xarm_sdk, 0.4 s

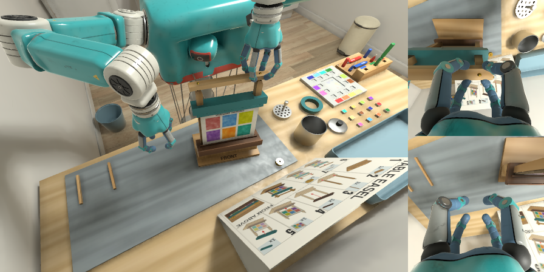R 476 -291 225, 0 -1 -100, 82 57 -1, 38, tips 0 -26 123, 26 0 123, 0 26 123, -26 0 123. L 433 9 312, 19 -3 -98, -56 82 -13, 33, tips 0 24 122, 24 0 122, 0 -23 122, -22 0 123. Base. Camera 772 -273 646, -52 19 -83, 37 93 -2
right.set_servo_cartesian([476.2, -291.4, 225.5, -179.7, 0.1, 124.9])
right.set_gripper_position(257)
right.move_thumb(0.0, -25.7, 123.0)
right.move_index(25.9, 0.0, 123.2)
right.move_middle(0.0, 25.8, 123.2)
right.move_ring(-25.8, 0.0, 123.2)
left.set_servo_cartesian([432.6, 9.3, 311.9, -172.4, 7.9, -144.6])
left.set_gripper_position(225)
left.move_thumb(0.0, 24.1, 122.0)
left.move_index(24.3, 0.0, 122.4)
left.move_middle(0.0, -22.7, 122.5)
left.move_ring(-22.5, 0.0, 122.6)
base.move(0.0, 0.0, 0.0)

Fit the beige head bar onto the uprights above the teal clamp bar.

right.set_gripper_position(258)
right.move_thumb(0.0, -25.9, 123.0)
right.move_index(26.2, 0.0, 123.3)
right.move_middle(0.0, 26.2, 123.3)
right.move_ring(-26.1, 0.0, 123.3)
left.set_servo_cartesian([435.1, 8.8, 305.6, -172.3, 7.9, -144.6])
left.set_gripper_position(126)
left.move_thumb(0.0, 1.1, 109.4)
left.move_index(-10.7, 1.0, 100.4)
left.move_middle(2.0, 11.3, 99.5)
left.move_ring(11.5, 1.0, 101.6)
